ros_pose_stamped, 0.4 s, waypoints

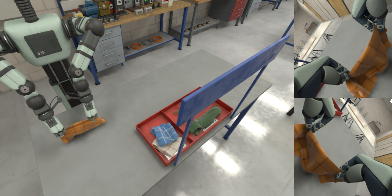R 530 -107 99, -15 -2 -99, 98 15 -15, 0, tips 12 30 106, 18 42 106, 3 44 106, -11 39 102. L 531 47 97, -16 1 -99, -98 13 16, 0, tips 13 -34 105, 19 -43 106, 6 -42 105, -11 -38 103. Base. Camera 1115 25 770, -58 39 -72, 57 82 -1
right_pose: {position: {x: 0.5299, y: -0.1068, z: 0.0988}, orientation: {x: -0.648, y: -0.757, z: 0.057, w: 0.050}}
right_gripper: {position: 0.0003}
right_thumb: {thumb_x: 0.0120, thumb_y: 0.0301, thumb_z: 0.1061}
right_index: {index_x: 0.0175, index_y: 0.0423, index_z: 0.1055}
right_middle: {middle_x: 0.0029, middle_y: 0.0436, middle_z: 0.1062}
right_ring: {ring_x: -0.0107, ring_y: 0.0386, ring_z: 0.1022}
left_pose: {position: {x: 0.5309, y: 0.0470, z: 0.0968}, orientation: {x: 0.658, y: -0.749, z: -0.057, w: 0.054}}
left_gripper: {position: 0.0000}
left_thumb: {thumb_x: 0.0130, thumb_y: -0.0344, thumb_z: 0.1047}
left_index: {index_x: 0.0190, index_y: -0.0430, index_z: 0.1058}
left_middle: {middle_x: 0.0063, middle_y: -0.0420, middle_z: 0.1049}
left_ring: {ring_x: -0.0110, ring_y: -0.0382, ring_z: 0.1026}
base: {forward: 0.0000, left: 0.0000, turn_left: 0.000}

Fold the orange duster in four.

right_pose: {position: {x: 0.5488, y: -0.1107, z: 0.0823}, orientation: {x: -0.648, y: -0.757, z: 0.066, w: 0.053}}
right_gripper: {position: 0.0000}
right_thumb: {thumb_x: 0.0163, thumb_y: 0.0656, thumb_z: 0.0890}
right_index: {index_x: 0.0157, index_y: 0.0231, index_z: 0.0965}
right_middle: {middle_x: 0.0041, middle_y: 0.0335, middle_z: 0.1010}
right_ring: {ring_x: -0.0105, ring_y: 0.0384, ring_z: 0.1017}
left_pose: {position: {x: 0.5496, y: 0.0435, z: 0.0802}, orientation: {x: 0.658, y: -0.749, z: -0.062, w: 0.059}}
left_thumb: {thumb_x: 0.0166, thumb_y: -0.0626, thumb_z: 0.0900}
left_index: {index_x: 0.0156, index_y: -0.0249, index_z: 0.0968}
left_middle: {middle_x: 0.0044, middle_y: -0.0333, middle_z: 0.1003}
left_ring: {ring_x: -0.0110, ring_y: -0.0386, ring_z: 0.1026}
base: {forward: -0.0002, left: 0.0001, turn_left: 0.000}
